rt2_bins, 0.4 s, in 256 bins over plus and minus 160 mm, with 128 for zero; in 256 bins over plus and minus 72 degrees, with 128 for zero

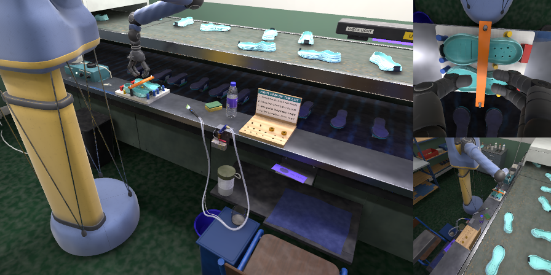R 560 -132 878, 0 -2 -100, 25 97 -2, 37, tips 0 -30 159, 15 29 161, -15 29 161. Base. Camera -1011 -1080 1562, 80 24 -55, 30 -96 1

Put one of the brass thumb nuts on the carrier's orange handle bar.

0 128 128 147 128 128 128 193 128 128 128 128 128 128 128 128 128 128 128 128
